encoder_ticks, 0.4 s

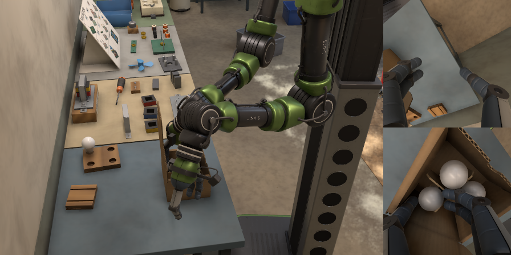R joints -59 17 72 -37 -89 -85, 385 172 889, -2 7 -100, -82 56 6, 45, tips 0 -61 146, 12 1 142, -12 1 142. L joints 31 -15 121 -21 -72 -144, 360 428 977, 4 -1 -100, 41 91 1, 64, tips 0 31 146, 12 -51 147, -12 -50 147. Torso joints 768. Base. Camera 304 1170 1734, 4 -82 -57, -100 -5 -1
1379,2238,2867,1632,1040,1082,45,0,-61,146,12,1,142,-12,1,142,2399,1880,3429,1804,1233,410,64,0,31,146,12,-51,147,-12,-50,147,768,0,0,2048

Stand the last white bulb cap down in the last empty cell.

1381,2208,3013,1627,957,1012,45,0,-61,147,12,1,142,-12,1,142,2284,2006,3306,1830,1217,439,49,0,33,146,12,-32,147,-12,-32,147,768,0,0,2048
